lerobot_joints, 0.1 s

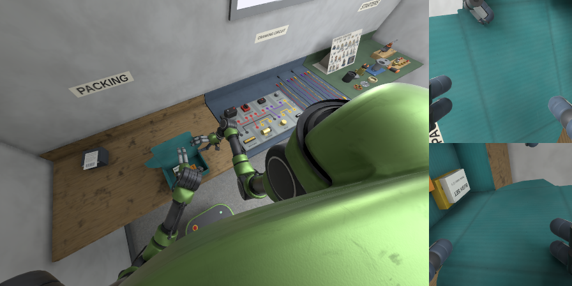R joints 15 4 89 35 -98 -91, 500 -133 154, 15 95 -26, 9 25 96, 91, tips 0 -55 146, 12 54 147, -12 54 147. L joints -53 -10 122 -26 -101 30, 437 -23 235, 90 -10 -43, -39 31 -87, 90, tips 0 54 145, 12 -53 146, -12 -53 147. Torso joints 781. Base. Camera 91 -32 919, 44 -24 -87, -48 -88 0
{"right_j1.pos": 15.2, "right_j2.pos": 3.9, "right_j3.pos": 89.2, "right_j4.pos": 34.7, "right_j5.pos": -98.1, "right_j6.pos": -91.3, "right_grip.pos": 72, "right_thumb_x.pos": 0.0, "right_thumb_y.pos": -54.6, "right_thumb_z.pos": 145.8, "right_index_x.pos": 11.5, "right_index_y.pos": 53.7, "right_index_z.pos": 146.9, "right_middle_x.pos": -11.5, "right_middle_y.pos": 54.0, "right_middle_z.pos": 147.0, "left_j1.pos": -53.1, "left_j2.pos": -9.8, "left_j3.pos": 122.4, "left_j4.pos": -25.6, "left_j5.pos": -100.8, "left_j6.pos": 29.8, "left_grip.pos": 72, "left_thumb_x.pos": 0.0, "left_thumb_y.pos": 54.3, "left_thumb_z.pos": 145.4, "left_index_x.pos": 11.5, "left_index_y.pos": -53.0, "left_index_z.pos": 146.5, "left_middle_x.pos": -11.5, "left_middle_y.pos": -53.1, "left_middle_z.pos": 146.9, "t1.pos": 780.6, "forward.pos": 0.0, "left.pos": 0.0, "turn_left.pos": 0.0}

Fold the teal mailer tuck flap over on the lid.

{"right_j1.pos": 15.2, "right_j2.pos": 3.9, "right_j3.pos": 89.1, "right_j4.pos": 34.7, "right_j5.pos": -98.1, "right_j6.pos": -91.3, "right_grip.pos": 73, "right_thumb_x.pos": 0.0, "right_thumb_y.pos": -54.9, "right_thumb_z.pos": 145.8, "right_index_x.pos": 11.5, "right_index_y.pos": 54.4, "right_index_z.pos": 146.8, "right_middle_x.pos": -11.5, "right_middle_y.pos": 54.4, "right_middle_z.pos": 147.0, "left_j1.pos": -55.8, "left_j2.pos": -6.7, "left_j3.pos": 121.7, "left_j4.pos": -26.4, "left_j5.pos": -98.5, "left_j6.pos": 46.1, "left_grip.pos": 73, "left_thumb_x.pos": 0.0, "left_thumb_y.pos": 54.6, "left_thumb_z.pos": 145.4, "left_index_x.pos": 11.5, "left_index_y.pos": -53.4, "left_index_z.pos": 146.4, "left_middle_x.pos": -11.5, "left_middle_y.pos": -53.6, "left_middle_z.pos": 146.8, "t1.pos": 780.6, "forward.pos": 0.0, "left.pos": 0.0, "turn_left.pos": 0.0}
